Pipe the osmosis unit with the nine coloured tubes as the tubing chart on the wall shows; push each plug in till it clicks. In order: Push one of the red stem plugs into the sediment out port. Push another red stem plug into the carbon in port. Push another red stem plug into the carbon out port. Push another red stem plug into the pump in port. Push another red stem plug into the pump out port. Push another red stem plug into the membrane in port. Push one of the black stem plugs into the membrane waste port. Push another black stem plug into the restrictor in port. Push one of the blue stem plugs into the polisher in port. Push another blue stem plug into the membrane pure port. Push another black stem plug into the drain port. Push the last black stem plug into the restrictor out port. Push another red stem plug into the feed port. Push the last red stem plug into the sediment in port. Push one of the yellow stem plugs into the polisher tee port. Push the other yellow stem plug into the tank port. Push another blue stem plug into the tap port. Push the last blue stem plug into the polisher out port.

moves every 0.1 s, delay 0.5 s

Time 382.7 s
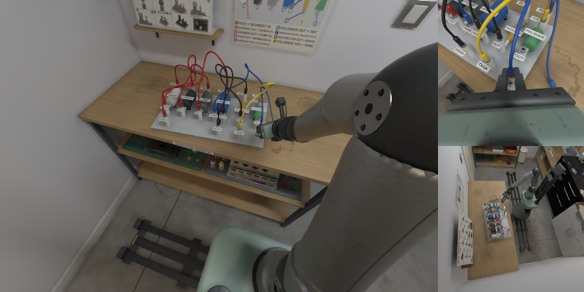C553 R543627370472569566592500539014e543518274

hold
hold
R500507501
R500505501
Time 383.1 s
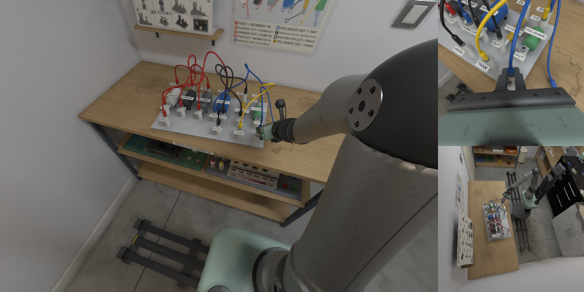C553 R543629370471569567592500540014e543519276

R500503501
R500500501
hold
hold
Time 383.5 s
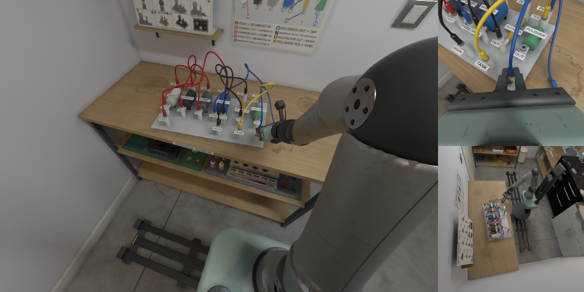C553 R544629370471568567592500540014e543519277

R500499500500500500513
hold
hold
hold
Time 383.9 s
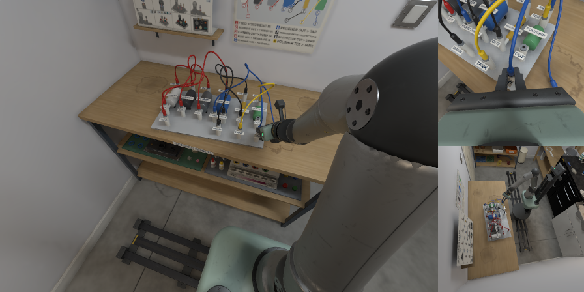C553 R543629370472569566592500539014e543519276

R501498499500500500503
R504490492
R507480484
R509467478499500500500
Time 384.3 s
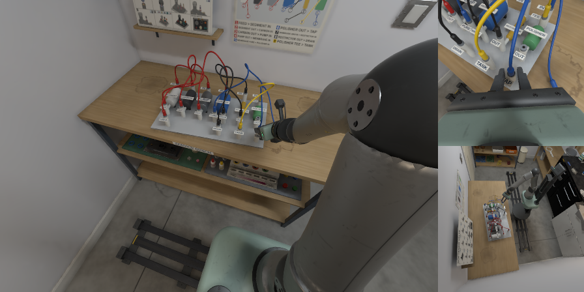C553 R543629370472570566592500539027e543519275

R508460477498499500500
R505457484496498500500
R502456492495498499500
R500452496493497499500
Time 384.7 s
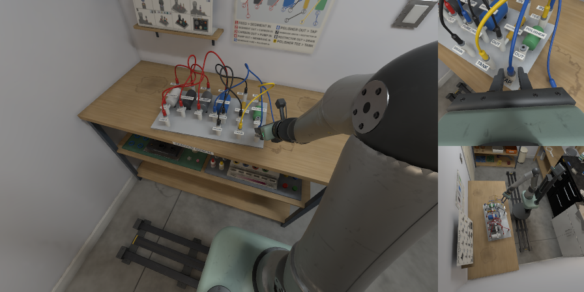C554 R544627368472570566592500539030e544518273

R502448498491497498500
R511453505486498497500
R523462513480498495500
R535480520475498493500
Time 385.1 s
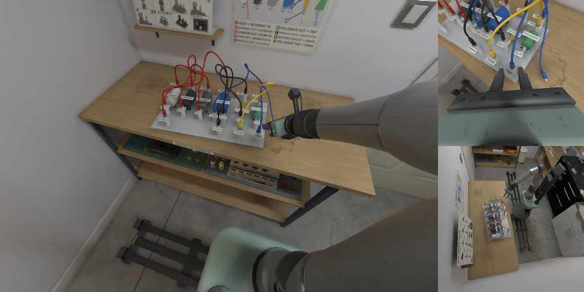C553 R547611360471571564591501541030e548514252

R541499524474499492500
R541515526474497492500
R537528526475493492500
R528539523478488492500
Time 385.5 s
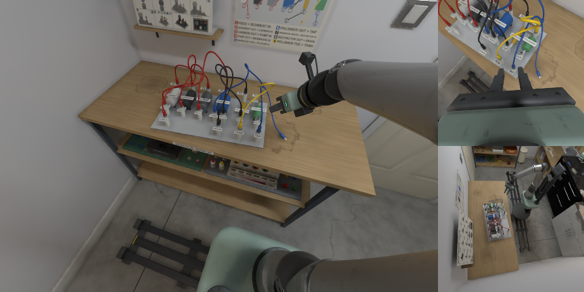C553 R549589359471580552590504544030e549514245

R517548519482483493500
R508553515485479494500
R501555512488477494500
R498553508491479495500e492525530
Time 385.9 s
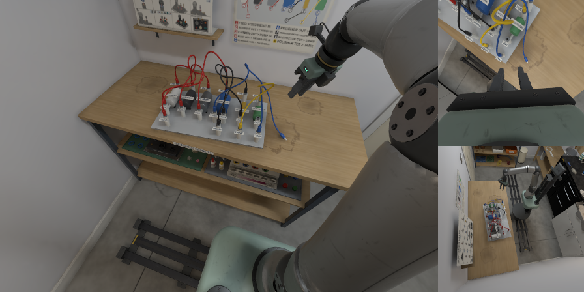C553 R566586369481597517589510544030e548518274

R498548505494483496500e490520523
R499542503496487496500e493516516
R500536500497491497500e495512511
R500528498498494498500
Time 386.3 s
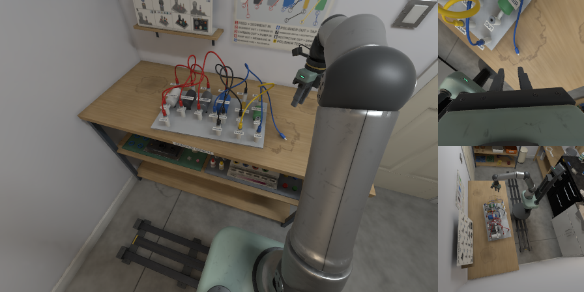C553 R575605377492599485578516561030e549533302

R501521497
R500513497
R500506499
hold
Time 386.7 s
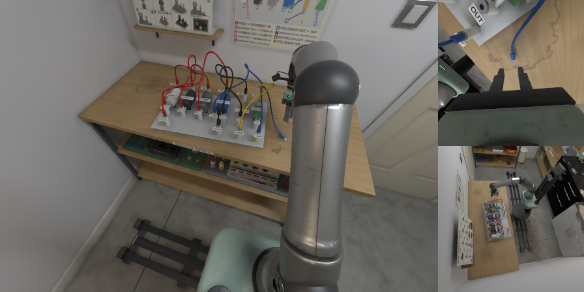C553 R574627380504596474561519577030e546542313

hold
R500501499
R501507497501500501500
R501515496502500501500
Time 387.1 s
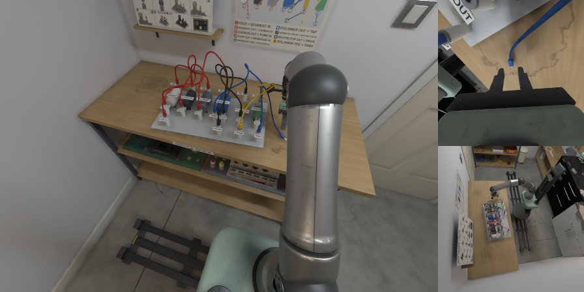C553 R574637379507596472557519580030e545545315

R501519495
R501519495
R501516496
R501512497
R500506498
